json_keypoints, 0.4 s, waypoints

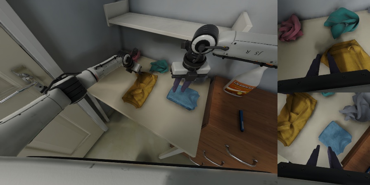R 472 -188 937, 12 -7 -99, 2 -100 7, 32. L 738 41 823, 52 -28 -81, -48 -88 0, 28. Base. Head 3 52. Camera 145 4 1308, 62 3 -78, 5 -100 0
{"right": {"points": [457.2, -179.7, 1056.0, 471.4, -162.3, 935.3, 472.3, -214.3, 939.2]}, "left": {"points": [675.3, 75.0, 920.2, 726.1, 20.2, 823.2, 749.1, 62.4, 823.4]}, "base": [0.0, 0.0, 0.000], "head": [0.053, 0.899]}

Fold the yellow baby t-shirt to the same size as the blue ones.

{"right": {"points": [457.8, -178.9, 1056.5, 472.0, -161.5, 935.7, 472.9, -213.5, 939.6]}, "left": {"points": [677.7, 73.2, 916.4, 728.2, 18.4, 819.3, 751.2, 60.5, 819.3]}, "base": [-0.2, 0.0, 0.000], "head": [0.054, 0.898]}
